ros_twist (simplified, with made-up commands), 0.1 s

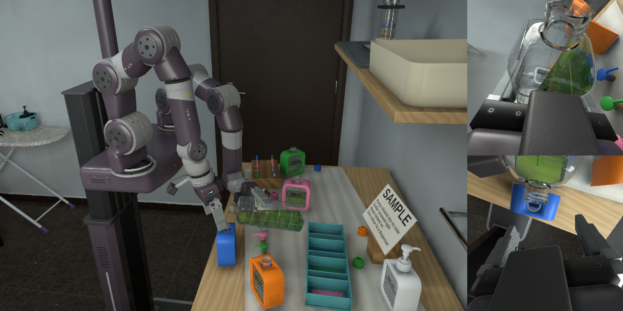R 304 -219 173, 22 6 -97, 54 -84 7, 94. L 441 -185 166, 55 -83 -9, -20 -3 -98, 72. Base. Camera 518 -1069 742, -16 90 -40, 99 17 -3

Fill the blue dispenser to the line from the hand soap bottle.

right_twist: {linear: {x: 0.000, y: 0.000, z: 0.000}, angular: {x: 0.00, y: 0.00, z: 0.00}}
right_gripper: {position: 0.094}
left_twist: {linear: {x: -0.006, y: -0.002, z: -0.062}, angular: {x: -0.01, y: 0.01, z: -0.04}}
left_gripper: {position: 0.063}
cmd_vel: {linear: {x: 0.000, y: 0.000}, angular: {z: 0.00}}
